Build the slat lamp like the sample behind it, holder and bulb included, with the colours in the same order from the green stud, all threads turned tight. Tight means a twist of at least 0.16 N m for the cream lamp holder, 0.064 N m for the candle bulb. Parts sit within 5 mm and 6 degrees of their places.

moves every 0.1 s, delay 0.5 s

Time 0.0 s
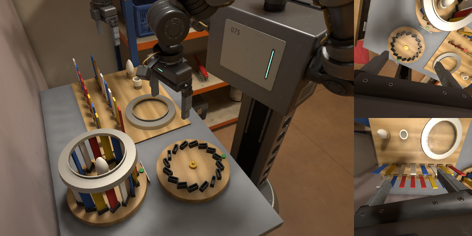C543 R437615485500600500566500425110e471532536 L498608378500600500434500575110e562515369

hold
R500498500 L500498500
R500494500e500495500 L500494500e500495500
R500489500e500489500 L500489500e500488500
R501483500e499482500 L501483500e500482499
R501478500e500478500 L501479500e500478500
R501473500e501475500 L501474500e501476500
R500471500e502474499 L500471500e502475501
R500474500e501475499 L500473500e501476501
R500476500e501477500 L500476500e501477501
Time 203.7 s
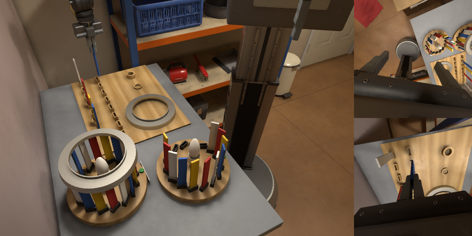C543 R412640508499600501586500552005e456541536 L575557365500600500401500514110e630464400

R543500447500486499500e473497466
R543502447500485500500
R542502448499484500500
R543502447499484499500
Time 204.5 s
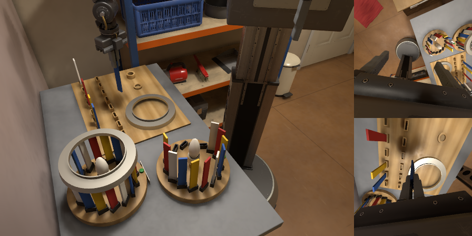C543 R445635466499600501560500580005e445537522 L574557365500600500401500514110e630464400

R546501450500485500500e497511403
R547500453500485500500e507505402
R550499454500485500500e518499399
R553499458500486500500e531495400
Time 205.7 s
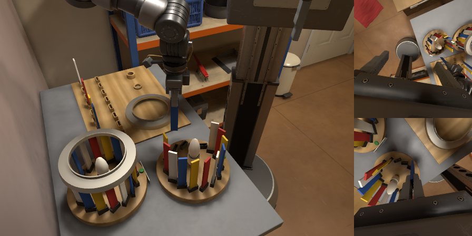C543 R504636411499600500503500600005e446543416 L574556365500600500401500514110e630464399

R503512499
hold
hold
hold
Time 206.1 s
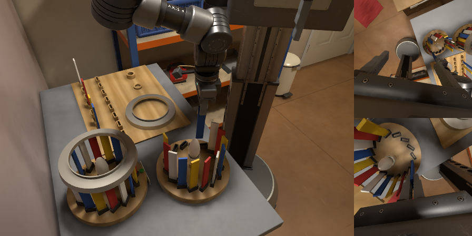C543 R525641406499600501492499600005e470546392 L575557365500600500401500514110e629464400

R501500500
hold
hold
R500501500
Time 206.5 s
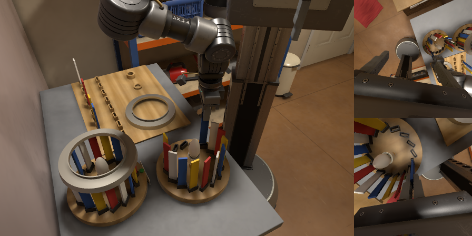C543 R527645406500600500492500600005e474551391 L574557365500600500401500514110e629464400

R500503500
R501504500
R501505500
R500505500
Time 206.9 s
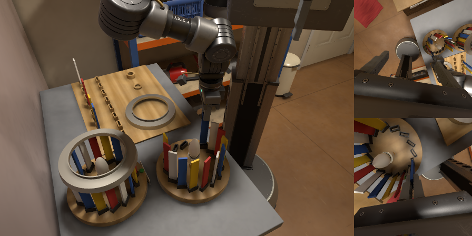C543 R527645405500600500492500600005e474551391 L575557365500600500401500514110e629464400

R500505500
R500505500
R500506501
R500506501
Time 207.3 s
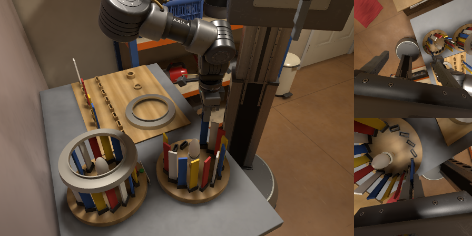C543 R527646406500600500492500600005e474552391 L574557365500600500401500514110e629464400

R500505500
R500505500
R500505500
R500505500
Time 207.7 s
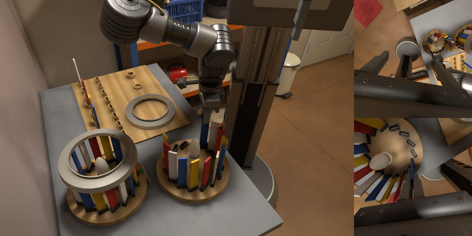C543 R527648405500600500492500600005e474554391 L574557365500600500401500514110e629464400

R500505500500500500515
hold
hold
hold
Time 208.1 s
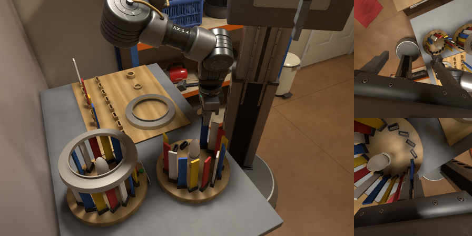C543 R527651406500600500492500600005e474556392 L575557365500600500401500514110e629464400

hold
hold
hold
hold
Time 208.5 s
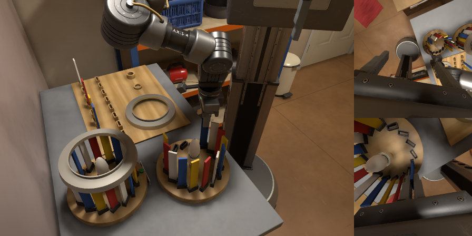C543 R527652406500600500492500600013e473558392 L574557365500600500401500514110e629464400

hold
R500500500
hold
hold
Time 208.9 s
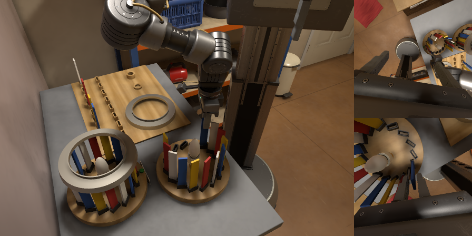C543 R527652405500600500492500600020e473558392 L574557365500600500401500514110e629464400

hold
hold
hold
hold
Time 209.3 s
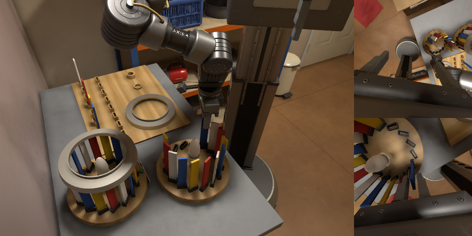C543 R527652405500600500492500600020e473558392 L574557365500600500401500514110e629464400

hold
hold
hold
R500490500
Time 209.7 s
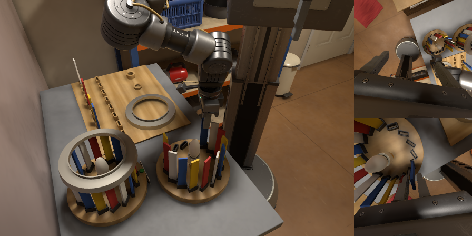C543 R527652405500600500492500600020e473558392 L574557365500600500401500514110e629464400

R500480500
R498472500
R494471501500501500500e494470499
R481471503500505500500
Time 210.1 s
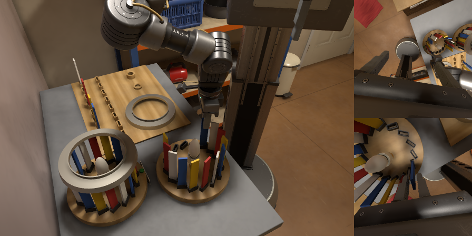C543 R527652405500600500492500600020e473558392 L574557365500600500401500514110e629464400

R467474505500509500500
R451480507500513500500
R441484510500516500500
R435488514500519500500
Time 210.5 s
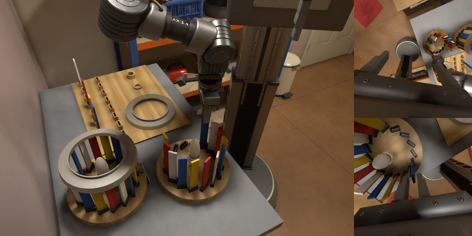C543 R526644405500600500492500600020e473553391 L575557365500600500401500514110e629464400

R434492516500520500500
R436496519500522500500
R437497521500523500500
R438498524500523501500
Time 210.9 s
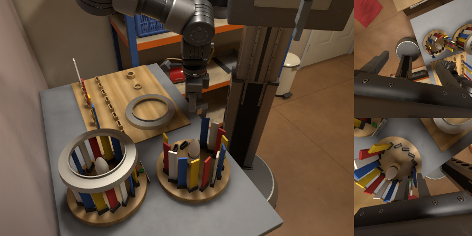C543 R512635407500600500506500600020e460542401 L575557365500600500401500514110e630464400

R438499525500523501500
R437500526500524501500
R438501526500523500500
R438503526500522500500
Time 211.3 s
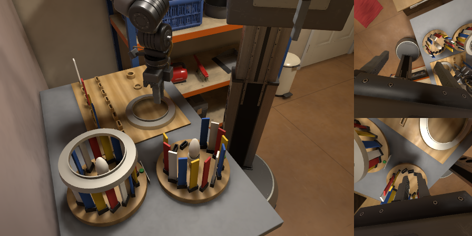C543 R485632414501600500535500594020e437539433 L574557365500600500401500514110e630464400

R439506526500521501500
R440512526500520501500
R442516524500518501500
R448522522500514501500
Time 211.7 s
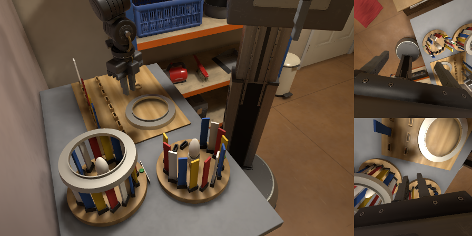C543 R460631424500600500563500577020e429541468 L574557365500600500401500514110e630464400

R457526518500510501500
R472527511
R487523504
R496514500500500501500
